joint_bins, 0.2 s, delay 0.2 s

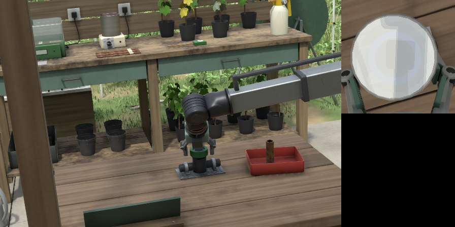R joints -7 82 190 190 -35 -88 101, 875 -25 75, 0 -58 -81, -100 1 0, 72. Torso joints 702. Base. Camera 834 1680 770, 7 -95 -31, -100 -5 -7

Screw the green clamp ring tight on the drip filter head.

137 127 113 113 157 171 48 192 128 128 128 128
